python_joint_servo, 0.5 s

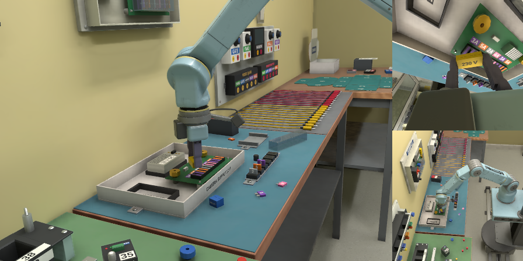R joints -25 48 -6 91 -6 49 -40, 592 204 64, 0 0 -100, 68 -74 0, 41. Torso joints 521. Base. Camera 230 855 342, 47 -84 -27, -88 -47 -6
arm.servo_j([-0.437, 0.838, -0.110, 1.580, -0.104, 0.855, -0.695])
arm.gripper.move(0.041)
torso.move(0.521)
base.move(0.000, 0.000, 0.000)

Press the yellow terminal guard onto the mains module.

arm.servo_j([-0.261, 0.894, -0.003, 1.441, -0.244, 0.937, -1.103])
arm.gripper.move(0.032)
